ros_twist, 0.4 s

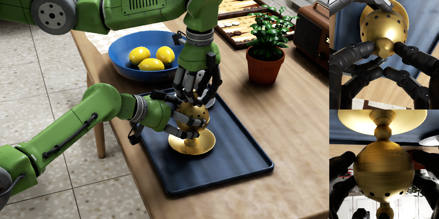R 494 59 91, 82 29 -50, -33 94 0, 71, tips 19 -43 146, 18 43 147, -18 44 146, -18 -44 146. L 514 46 157, 0 0 -100, 92 39 0, 21, tips 18 18 147, 18 -19 147, -18 -8 143, -18 6 143. Camera 267 -811 754, 16 80 -58, 98 -20 -1

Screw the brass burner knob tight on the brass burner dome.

right_twist: {linear: {x: 0.000, y: 0.000, z: 0.000}, angular: {x: 0.00, y: 0.00, z: 0.00}}
right_gripper: {position: 0.070}
right_thumb: {thumb_x: 0.000, thumb_y: 0.000, thumb_z: 0.000}
right_index: {index_x: 0.000, index_y: 0.000, index_z: 0.000}
right_middle: {middle_x: 0.000, middle_y: 0.000, middle_z: 0.000}
right_ring: {ring_x: 0.000, ring_y: 0.000, ring_z: 0.000}
left_twist: {linear: {x: -0.037, y: 0.005, z: 0.000}, angular: {x: 0.01, y: 0.00, z: -2.12}}
left_gripper: {position: 0.005}
left_thumb: {thumb_x: 0.002, thumb_y: 0.003, thumb_z: 0.000}
left_index: {index_x: 0.000, index_y: -0.003, index_z: 0.001}
left_middle: {middle_x: 0.000, middle_y: 0.000, middle_z: 0.000}
left_ring: {ring_x: 0.000, ring_y: 0.000, ring_z: 0.000}
